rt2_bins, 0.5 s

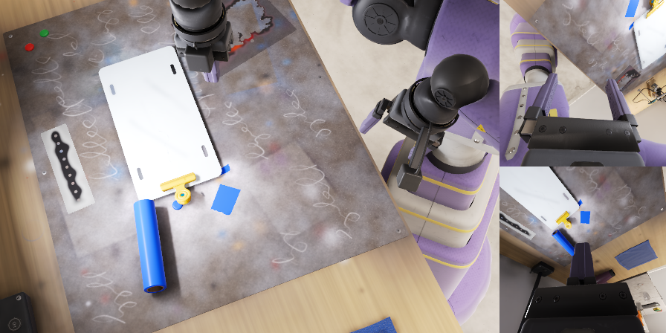R 252 -356 265, 3 4 -100, -24 97 3, 0. L 233 -91 226, 1 -33 -94, 1 -94 33, 68. Camera 716 -23 1053, -39 -25 -89, -42 90 -7

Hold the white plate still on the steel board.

0 149 121 122 133 120 179 255 136 82 133 53 126 131 0
